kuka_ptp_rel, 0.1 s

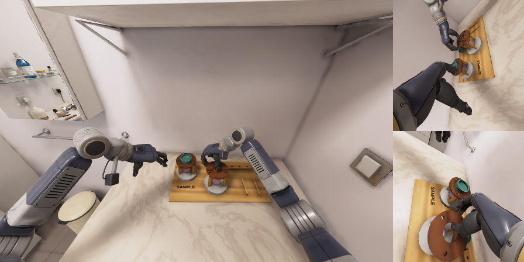R joints 15 61 -43 72 59 -85 -26, 581 -34 130, 0 -1 -100, 49 87 -1, 28, tips 15 25 125, 24 68 125, 6 67 125, -10 41 63, -22 39 57. L joints 61 69 -59 110 79 -83 -26, 478 212 206, 26 12 -96, -50 87 -3, 96, tips 15 12 123, 23 -106 124, 6 -106 125, -10 -40 66, -21 -39 60. Torso joints 576. Base. Camera 124 6 610, 85 5 -53, 6 -100 0

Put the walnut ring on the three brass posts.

R: PTP_REL {A1 -0.01, A2 -0.21, A3 -0.06, A4 -0.20, A5 -0.10, A6 0.27, A7 -0.24}
R: GRIP(13.1)
